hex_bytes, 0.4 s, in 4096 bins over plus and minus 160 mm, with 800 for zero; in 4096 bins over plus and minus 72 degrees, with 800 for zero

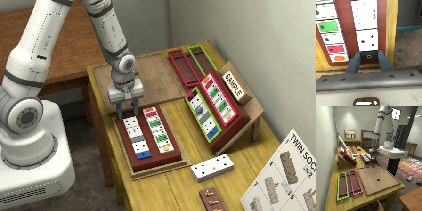R -167 1164 1317, 0 100 1, -96 0 -28, 42. Base. Camera 1225, -4 65 76, 100 6 0

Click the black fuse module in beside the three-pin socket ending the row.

80A807868800800800B4C800800800
